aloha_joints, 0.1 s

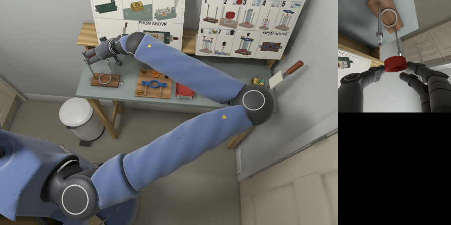R joints 115 41 -101 128 -29 12 26, 591 124 1051, 3 79 -61, -97 17 17, 42, tips 0 -34 176, 15 39 179, -15 24 176. Torso joints 516. Base. Camera 115 -495 1856, 40 19 -90, 44 -90 1
[2.009, 0.715, -1.761, 2.238, -0.501, 0.206, 0.454, 0.28, 0.000, -0.034, 0.176, 0.015, 0.039, 0.179, -0.015, 0.024, 0.176, 0.516, 0.000, 0.000, 0.000]

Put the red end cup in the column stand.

[1.986, 0.719, -1.781, 2.236, -0.500, 0.205, 0.436, 0.18, 0.000, -0.023, 0.174, 0.015, 0.021, 0.175, -0.015, 0.024, 0.176, 0.515, 0.000, 0.000, 0.000]
